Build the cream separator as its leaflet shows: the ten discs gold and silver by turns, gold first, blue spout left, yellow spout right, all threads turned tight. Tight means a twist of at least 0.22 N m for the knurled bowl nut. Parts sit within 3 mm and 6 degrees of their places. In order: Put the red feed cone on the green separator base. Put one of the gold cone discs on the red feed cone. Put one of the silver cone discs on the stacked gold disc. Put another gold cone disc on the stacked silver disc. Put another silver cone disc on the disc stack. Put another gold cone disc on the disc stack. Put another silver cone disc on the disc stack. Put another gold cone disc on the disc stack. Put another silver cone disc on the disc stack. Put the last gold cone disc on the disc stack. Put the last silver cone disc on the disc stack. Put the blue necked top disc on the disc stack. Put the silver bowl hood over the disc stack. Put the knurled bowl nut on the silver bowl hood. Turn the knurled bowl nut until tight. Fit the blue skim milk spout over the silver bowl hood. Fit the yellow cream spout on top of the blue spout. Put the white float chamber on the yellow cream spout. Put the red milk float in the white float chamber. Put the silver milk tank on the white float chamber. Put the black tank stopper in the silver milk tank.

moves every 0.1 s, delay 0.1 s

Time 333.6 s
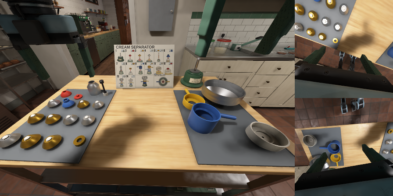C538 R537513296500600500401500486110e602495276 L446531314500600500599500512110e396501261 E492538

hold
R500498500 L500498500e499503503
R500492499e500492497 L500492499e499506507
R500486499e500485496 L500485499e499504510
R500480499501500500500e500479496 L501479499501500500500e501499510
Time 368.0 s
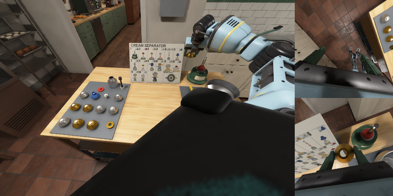C548 R580577422512587548597501475058e608542328 L358559241500600500577500564110e377525170 E460548

R560491519500510499500e497493503
R554500517501509499500e495495505
R542515513501507499500e496500504
R527527509500505499500
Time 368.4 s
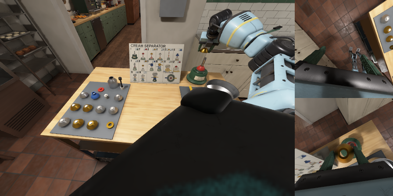C548 R602574429518587546593500463058e606541329 L357559241500600500577500564110e377525170 E460548

R513530505
R504527501
R500518499
R499510500
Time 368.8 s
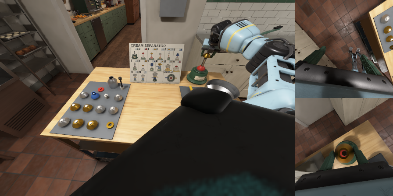C548 R610586432521587545591500459058e606542330 L358559241500600500577500564110e377525170 E460548

hold
hold
hold
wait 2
R500507500
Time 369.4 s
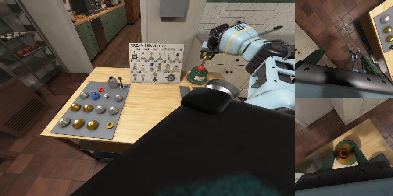C548 R609589432521587545591500459058e606543330 L358559241500600500577500564110e377525170 E460548

R500514500
R500521500
R500524500
R500525499
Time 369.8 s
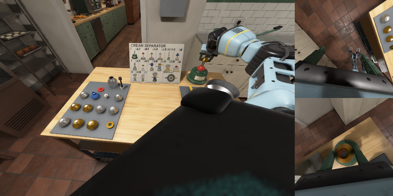C548 R609594432521587545591500459058e606544330 L358559241500600500577500564110e377525170 E460548

R500525499
R500521500
R500515500
R500509500
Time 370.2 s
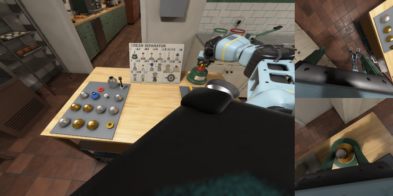C548 R609604432521587545591500459058e605546331 L358559241500600500577500564110e377525170 E460548

R500505500
hold
hold
hold
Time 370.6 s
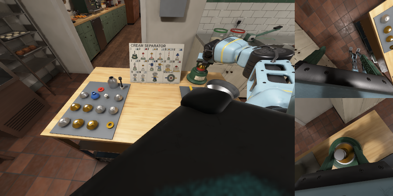C548 R609607432521587545591500459058e604546331 L358559241500600500577500564110e377525170 E460548

R500500500500500500514
hold
hold
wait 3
R500485500
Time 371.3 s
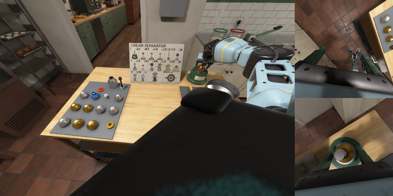C548 R609607432521587545591500459072e605546331 L358559241500600500577500564110e377525170 E460548

R499469500
R497456499
R494451498
R488449496
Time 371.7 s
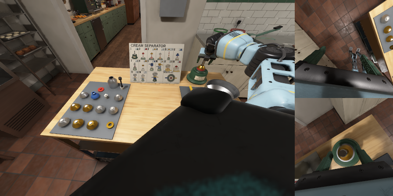C548 R609596432520587545591500459072e606545330 L358559241500600500577500564110e377525170 E460548

R479454493500500500503
R468466489500499500500
R457481485
R448498481500499500500
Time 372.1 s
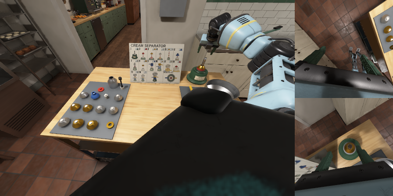C548 R600576428520587546592500460075e607542329 L358559241500600500577500564110e377525170 E460548

R442511479500498500500e501499500
R439517477500498501500e497498504
R438518477500498501500e493496507
R438520477499498500500
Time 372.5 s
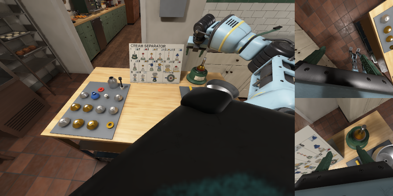C548 R572579418519586547593500462075e606542330 L357559242500600500577500564110e377526170 E460548

R439518478499498501500
R439519477499497501500
R440519477e473493517
R439518477500498500500e468491518
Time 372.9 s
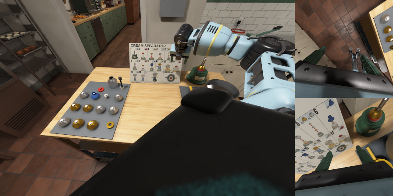C548 R549586409518587547594500465075e600540334 L358559241500600500577500564110e377525170 E460548

R439518477500498500500e466493517
R440518477500498501500e461496517
R440518477500498501500e457497516
R439519477499497500500e452500515
